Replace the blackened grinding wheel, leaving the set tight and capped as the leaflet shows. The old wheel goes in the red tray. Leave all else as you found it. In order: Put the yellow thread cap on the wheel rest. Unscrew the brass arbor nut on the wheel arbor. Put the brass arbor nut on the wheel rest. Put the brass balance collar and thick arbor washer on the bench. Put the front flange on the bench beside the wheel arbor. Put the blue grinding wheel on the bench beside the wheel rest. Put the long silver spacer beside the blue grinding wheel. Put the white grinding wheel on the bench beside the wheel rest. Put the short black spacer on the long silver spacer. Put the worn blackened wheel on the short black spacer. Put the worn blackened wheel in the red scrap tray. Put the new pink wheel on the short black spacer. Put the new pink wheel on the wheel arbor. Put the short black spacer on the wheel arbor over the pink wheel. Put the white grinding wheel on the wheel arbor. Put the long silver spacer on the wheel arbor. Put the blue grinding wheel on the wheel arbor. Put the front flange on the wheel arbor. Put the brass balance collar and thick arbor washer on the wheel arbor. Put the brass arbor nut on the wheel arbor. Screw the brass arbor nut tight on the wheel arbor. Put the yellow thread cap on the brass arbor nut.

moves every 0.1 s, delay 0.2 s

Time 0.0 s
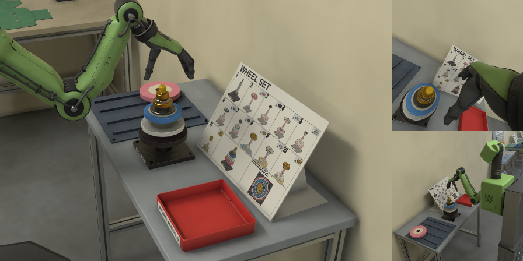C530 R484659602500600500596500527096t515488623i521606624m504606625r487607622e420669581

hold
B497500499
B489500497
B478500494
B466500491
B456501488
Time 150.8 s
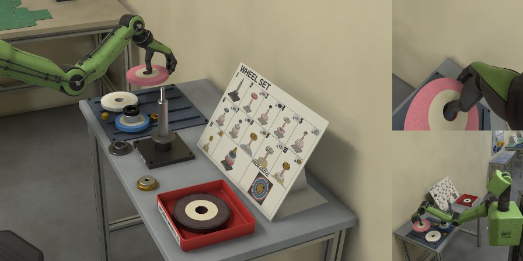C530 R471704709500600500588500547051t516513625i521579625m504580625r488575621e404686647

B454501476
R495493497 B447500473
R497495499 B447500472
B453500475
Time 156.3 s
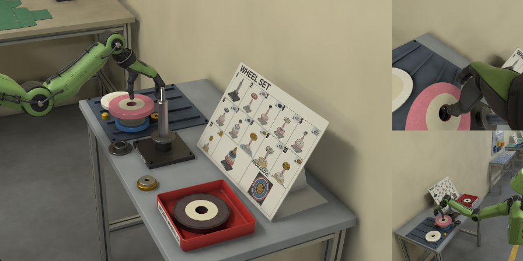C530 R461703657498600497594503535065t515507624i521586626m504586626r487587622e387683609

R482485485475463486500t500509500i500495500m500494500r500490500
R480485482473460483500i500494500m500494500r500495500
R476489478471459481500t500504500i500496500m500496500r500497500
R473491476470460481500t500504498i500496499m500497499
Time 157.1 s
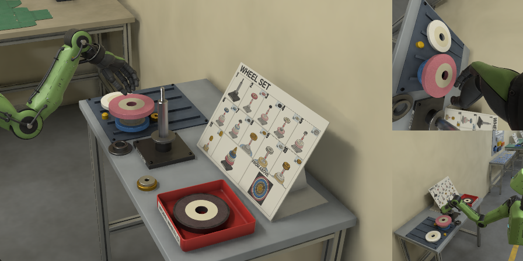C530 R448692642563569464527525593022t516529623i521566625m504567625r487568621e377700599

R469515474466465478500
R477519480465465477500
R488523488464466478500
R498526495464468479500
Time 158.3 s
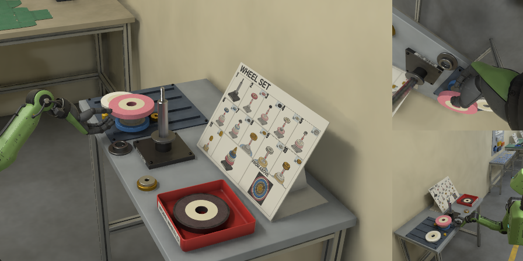C530 R435711632591495542502600507026t515526625i521567626m504568625r487568621e351719562

R506501504
R513503508
R518503510500501500500
R518501509
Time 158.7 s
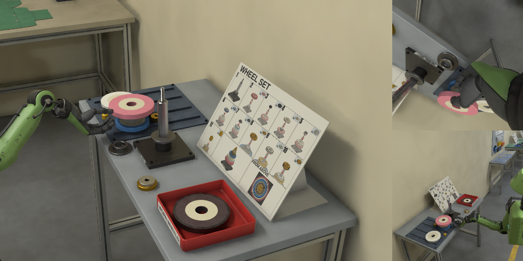C530 R437711633591495542503600507026t515526625i521567626m504568625r487568621e351719563

R516500508500501500500
R514500507
R508499505
R503500502
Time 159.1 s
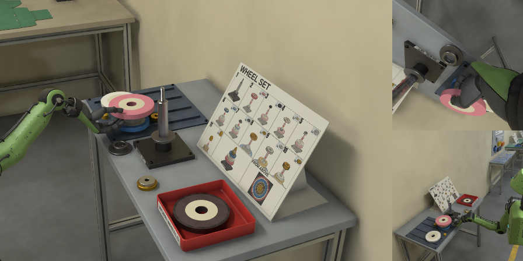C530 R444712637591495541503600507026t515526625i521567626m504568625r487568621e355718569

R500500500
hold
Rt500505500i500495500m500496500r500496500
Rt500506500i500494500m500495500r500495500
Rt500506500i500494500m500495500r500495500
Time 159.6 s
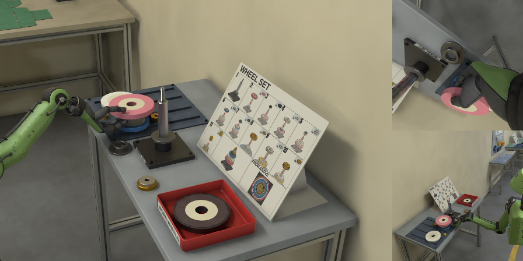C530 R446712637591495541503600507026t515526625i521567626m504567625r487568621e356718570

Rt500505500i500494500m500495500r500495500
Rt500501500i500498500m500499500r501500500
Rt502517494i499490496m500495497r501497499
Rt504534484i499481491m500490495r501495498
Rt506544474i499474487m501486493r500493498
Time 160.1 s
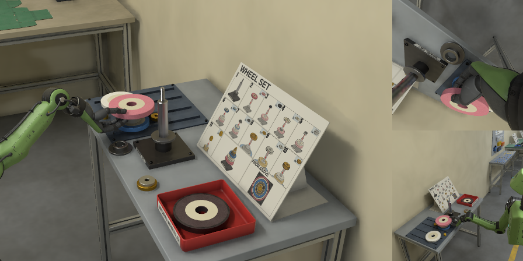C530 R446712637591495541503600507016t515531625i521561626m504563626r487563622e356718570

Rt506542476
Ri499473488m501486494
Rr501493498
hold
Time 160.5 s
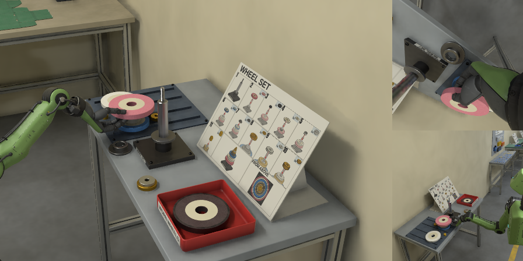C530 R446712637591495541503600507012t515535624i520561625m505562625r487563622e356718570

hold
R499499500502500499500
R499497500504500498500
R499491500505500498500
R499482501504501497500
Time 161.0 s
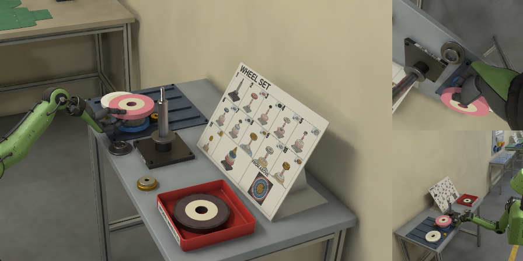C530 R446712637591494541503600507012t515535624i520561626m505562625r488563622e356718570

R499472501503501498500
R498464502503502498500
R498459502503502498500t510543475i499477489r500490496
R499459501503502498500
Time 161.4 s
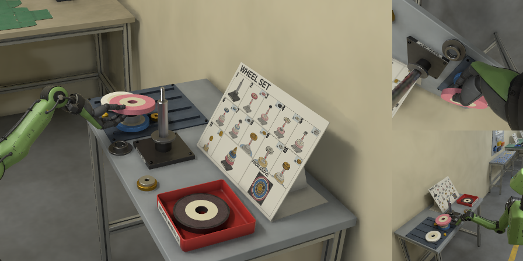C530 R446706637591491539505599511012t512533624i520559625m505562625r488565622e357717570

R501454498503503498500
R503450494503505498500r501492497
R509446485503508498500
R515448474503512498500t510544474
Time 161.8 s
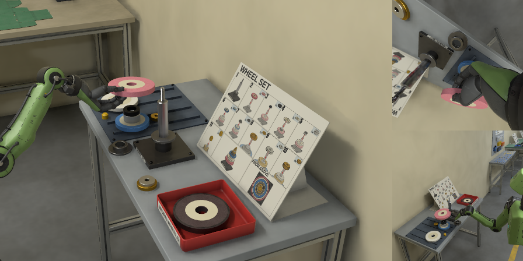C530 R445690637593489536507599512012t513533624i524558625m505562625r487565622e364714575

R523456463503516498500
R529465455502518498500
R532471452501518499500
R532477454501518499500
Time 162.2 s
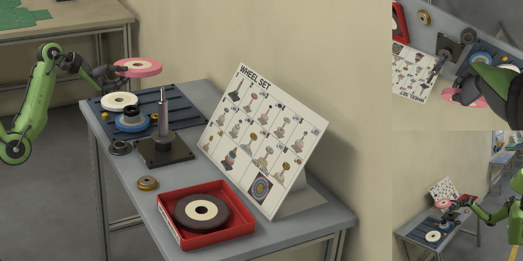C530 R451670627597486521511599513012t514533624i524558625m505562625r488565621e377704576

R526501463502513499500
R518526473501508499500t511544474m499486494r500493498
R509542484501502499500
R503541493501498499500
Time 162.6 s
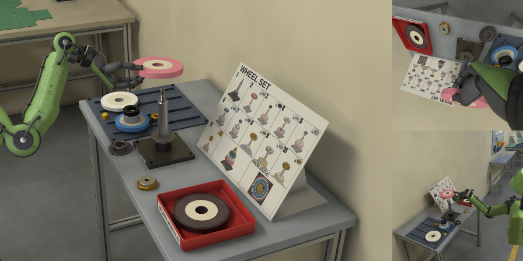C530 R464663608599486497514598510012t514533624i524558625m505562625r488565621e386694568

R499535499501497499500
R499525500501497499500
R499513500
hold
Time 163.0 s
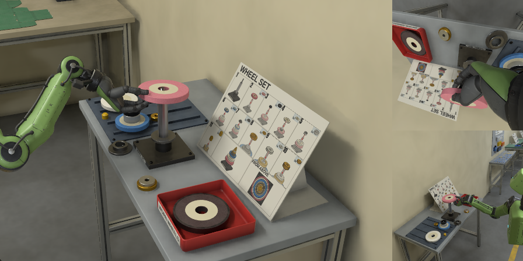C530 R467680604599486497514598510013t514533624i524558625m505563625r488565621e380698557

Rt512544473
hold
hold
R499498500502500498500
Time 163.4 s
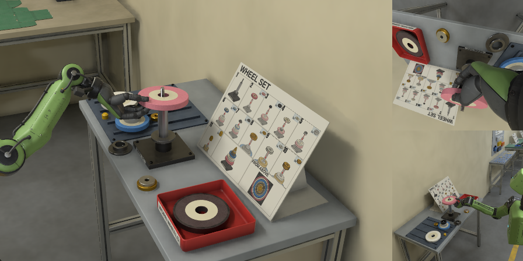C530 R467683604599486498514598510013t514533624i524558625m504562625r488565621e379699555

hold
R499499500504500497500
R499500501505500497500
R498501501505499497500t512544473i496476488
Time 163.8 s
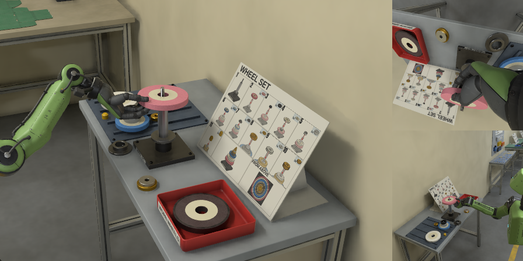C530 R467684604599486498515598511013t515533624i524559625m504562625r488565621e378699555

R498502500
R499504499502499498500
R500506499
R500506499502499499500
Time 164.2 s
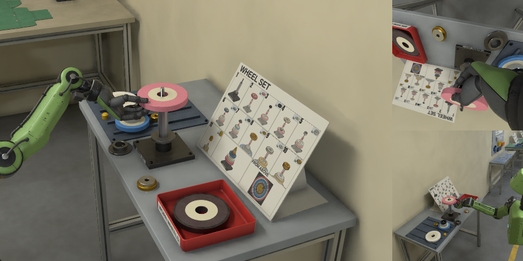C530 R467685604599483498517597516013t515534624i520560625m504562625r488564621e377700553

R500504500
R499502500
Rt509543474m501487495r500496499
hold
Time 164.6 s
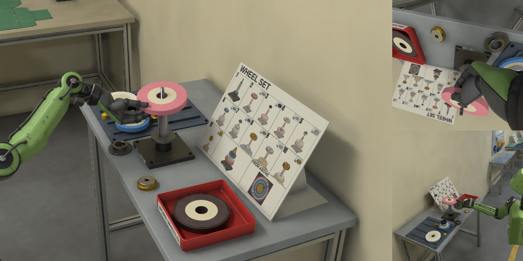C530 R467687604599483499517597517012t517534624i519561625m504561625r488562621e376700552

hold
hold
hold
R498495500t508542475r500495498
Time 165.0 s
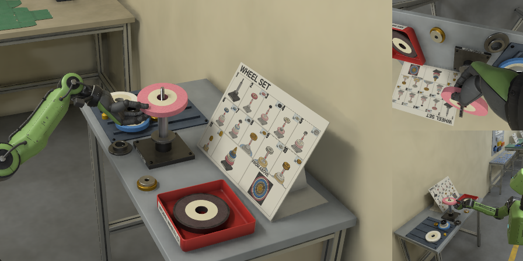C530 R467688604599483499516597517012t517535624i519561625m504562625r488562621e376700551

hold
hold
hold
R499500500499500500500t505528488i501483494m500491497r500496499
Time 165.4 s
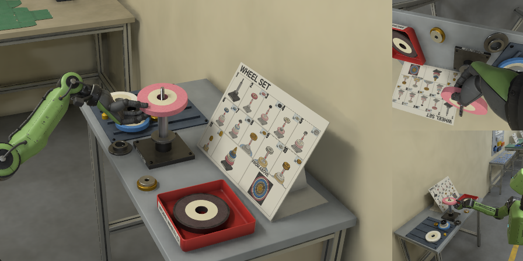C530 R467688604599483499516597517012t516535624i519561625m504562625r487562621e376700552

R499502501498500501500t501505499i500497500m500498500r500499500
R499503501498500501500t500499500i499501500m500501500r500501500
R499502500499500501500t501499499i499504500m500503500r500502500
R500504500498501502500t502499499i499505500m500504500r500503499
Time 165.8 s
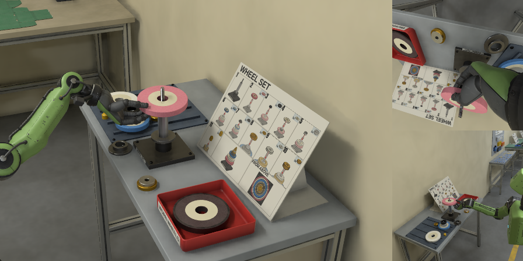C530 R466689604599485500515598515014t515532625i521560625m504562625r487563621e376701553

R500506500498501503500t501494500i500507500m500506500r500505499
R500508500497501503500t500494500i501505500r500505500
R500509499496500503500t499496500m500504499r501504500
R500512499496500504500i501500500
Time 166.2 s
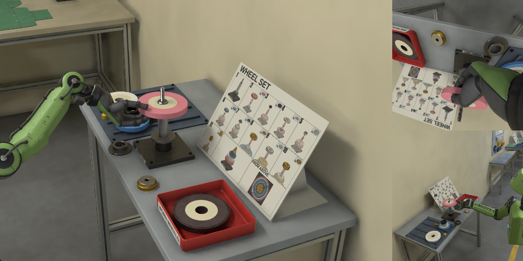C530 R466690604599488499512599512022t516530624i519566626m504568626r487568621e376701554

R500515499496500504500i501499500
R500522499497499503500m500499500
R501528498498497502500i501498499m500498500r500499500
R501531497499496501500i501497499
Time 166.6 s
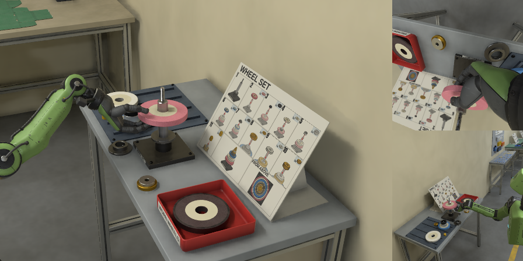C530 R467695604600493500507600506031t515526624i520570626m504572625r488573621e375702556

R501530497500496500500m500497500r500498501
R500524499500497500500i500497500
R500518500500497500500r500498500
R498513500
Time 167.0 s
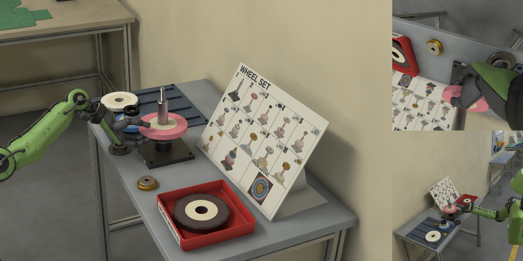C530 R467708603600495505505600505030t515526624i522569625m504571625r488572621e371705553

R494509499500498500500
R485505498500498500500m500498499r499499500
R476501496500498500500i499499500m500499500r500498500
R473495496m500498500r500498500
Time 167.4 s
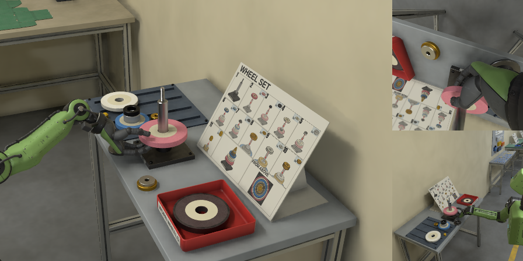C530 R467714603600495508505600505028t515526624i522568625m504570625r488571622e369706551

R476490497r500498500
R483486499
R489484501500501500500
R495488501
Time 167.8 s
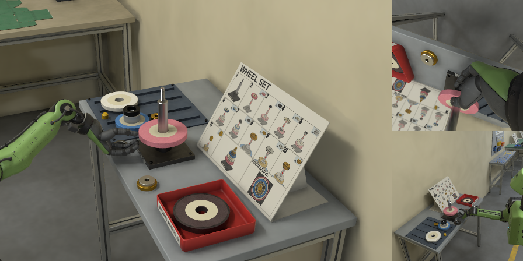C530 R457712601599495510505600505027t515526624i521567625m504568625r488568622e365705543

R498495500500501500500
hold
hold
hold
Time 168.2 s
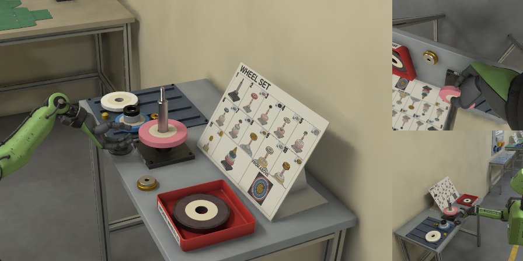C530 R454708601599495509505600505027t515526624i521567625m504567625r487568622e366705543

hold
R501501500
hold
R501501500
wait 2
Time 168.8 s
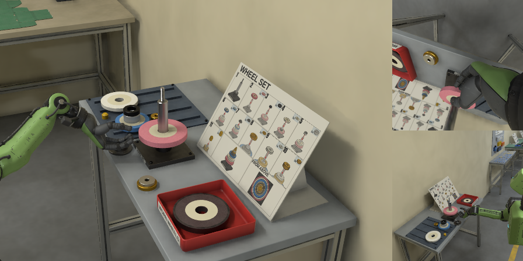C530 R454708601599495508505600505027t515526624i521567625m504567625r487568622e366705543

R497498502506503501500
R493496505513508502500
R489494508523513504500
R486493511531518505500
R486493512538523507500
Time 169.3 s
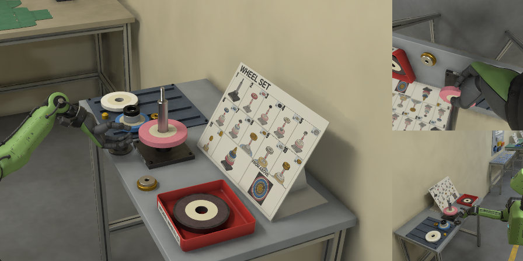C530 R453708602600495503504599513027t515526624i521567625m504567625r487568622e366705544

R488493513541526508500
R492493514542528508500
R495494515542528508500
R498495517542529509500
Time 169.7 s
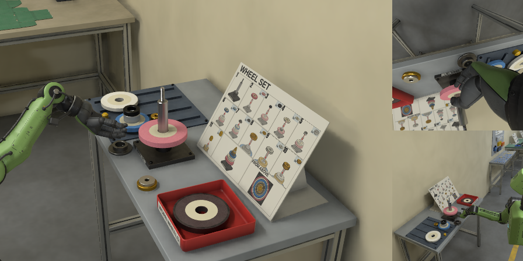C530 R447705605596510473508581558027t515526624i521567625m504567625r487568622e366708551

R500495518542530509500
R503495521541530510500
R505496522540530510500
R506496524541530510500
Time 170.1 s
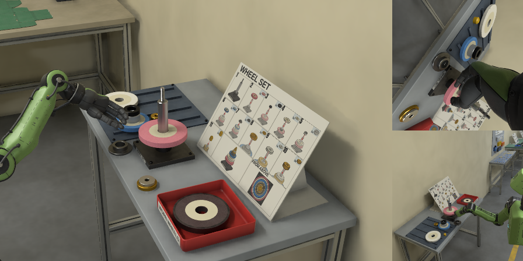C530 R446704611576544453532538587027t515526624i521567625m504567625r487568622e369709562

R507495526540530510500
R508495528540530511500
R508495530540531511500
R508496531540531511500
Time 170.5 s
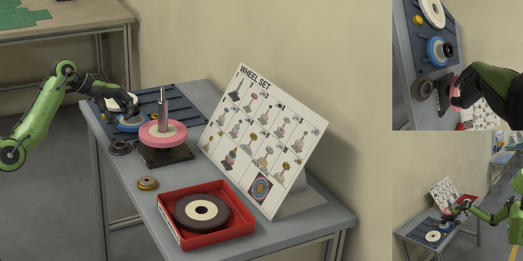C530 R447704621548579462566496575027t515526624i521567625m504567625r487568622e374707573

R507496532540531511500
R506496533540530512500
R504497533539530512500
R503499530536528512500
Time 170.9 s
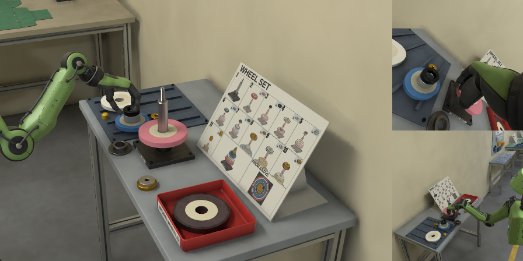C530 R449703635524597499593478530027t515526624i521567625m504567625r487568622e377704582

R501500526532524511500
R500500519524518508500
R499500513516512506500
R500500506508506503500
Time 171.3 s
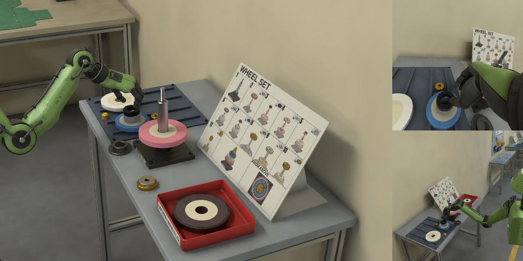C530 R451702649515590541598491483027t515526624i521567625m504567625r487568622e376704590

R500500502503502501500
hold
hold
hold
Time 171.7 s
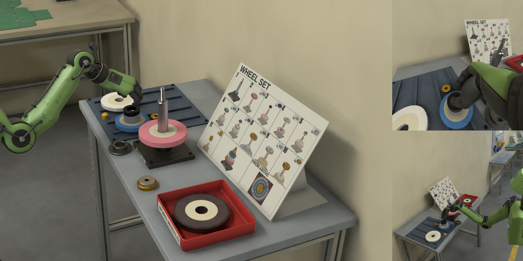C530 R451702653516584552596500471027t515526624i521567625m504567625r487568622e375704591

Rt500497501i500506501m500497498r500499500
Rt500485502i499518502m501484486r501488493
Rt500472501i496530500m501479470r502475476
Rt500468498i495531497m502482459r502473455
Rt500476497m501492466r502485457
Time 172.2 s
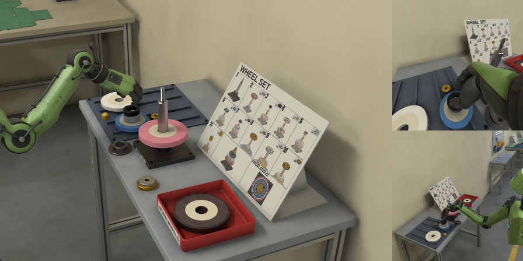C530 R450702653516584552596500471036t515517626i520579627m505556616r488560617e375704591

Rm501498481
Rm500500492r500502488
Rm500500497
R500501500t500504501i499492501r500501497
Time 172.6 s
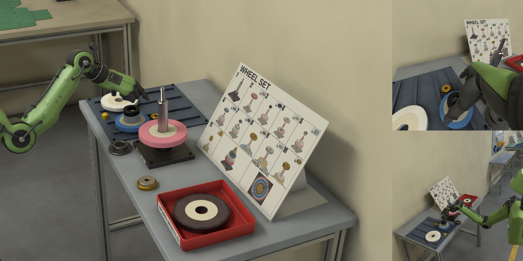C530 R450702653516584552596500472071t515488623i516605624m506544576r490539570e375704591

R499508501t500512501i499491501
R499517501500499500500t500508501i500492501
R499523500t500506500i500494500
R500524500500499500500t500503500i500498500
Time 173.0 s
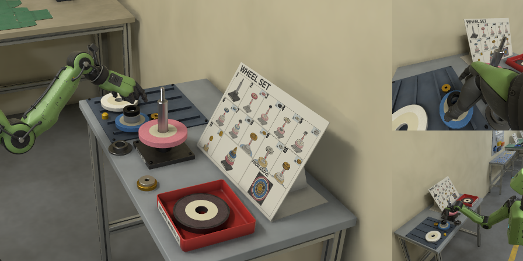C530 R450704653515584552596500472060t515496624i515597625m506544574r490540566e375705591

R500521500t500513501i500487501m500500499r500500499
R500515500t500503500i500499500m501500500r500500499
R499508500t500510501i501489501m500500499r500500499
Rt500496499i500505499m500500501r500500501
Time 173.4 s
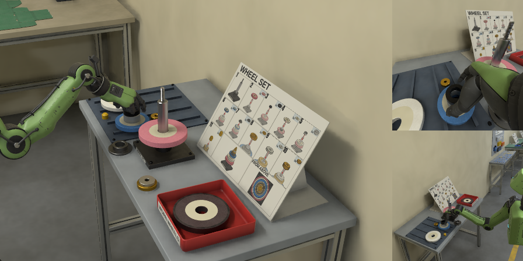C530 R450713653514584552596500473047t515504625i515588626m506544574r490540566e371708589

Rr500500501
hold
Rt500504500i500496500
Rt500513500i500487500
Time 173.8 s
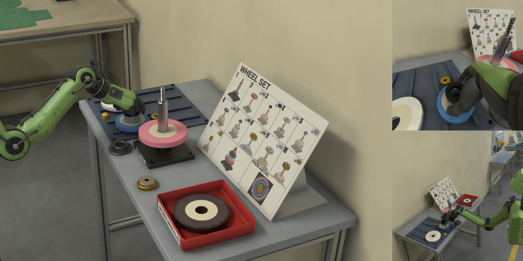C530 R450715653514584553596500473049t515503624i515591625m506544575r490540566e371708588

Rt500513500i500487500
Rt500511500i500488500
Rt500505500i500501500
Rt500503500i501495500m500500499r500500499
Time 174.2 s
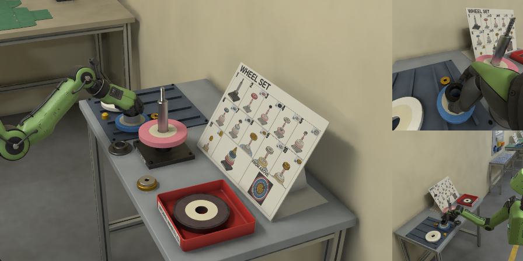C530 R450715653514584553596500473034t515513624i515581625m506544575r490540566e371708588

Rt500508499i501489499m500500497r500500497
Rt501512499i502484498
R500499500i501485498m500500497r500500497
R500494500t501515498i501484498m500500497r500500497
R500487500m500500497
R500476501t501516498m500500497r500500497
R500466500500501500500m500500497r500501497
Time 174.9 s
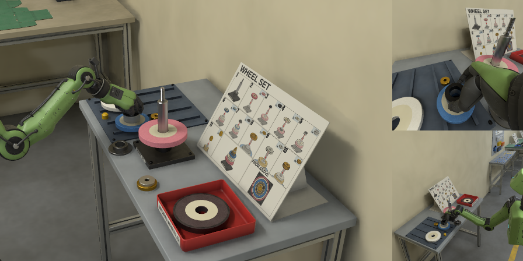C530 R450714653514584552596500473033t515513624i515578625m506544571r490540562e371708588

R500458499500502500500
R502453497500503500500m500500497r500501497
R509450488500506500500
R516448478500509500500m500500497r500501498
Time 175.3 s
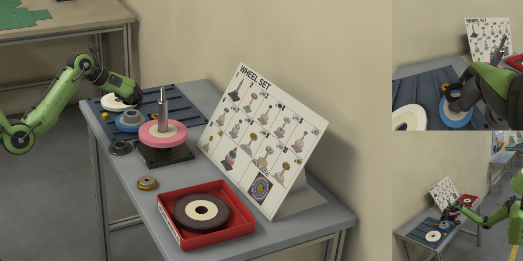C530 R450702653516584552596500471033t515514624i514579625m506544567r490541559e375704592

R524452467500513500500
R528458460500515500500
R531462457500515500500m500501499r500501499
R531463457500514500500
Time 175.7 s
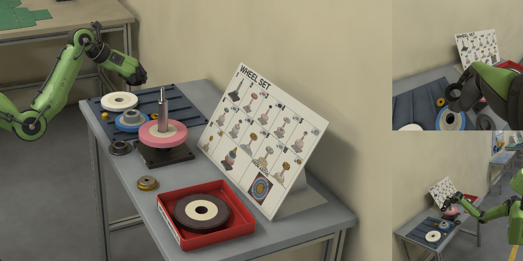C530 R457681645522584550592500460033t515514624i514579625m506544564r490542556e385693593

R532462457500513499500
R530468458500511499500
R524492464500510500500
R517519474500509500500
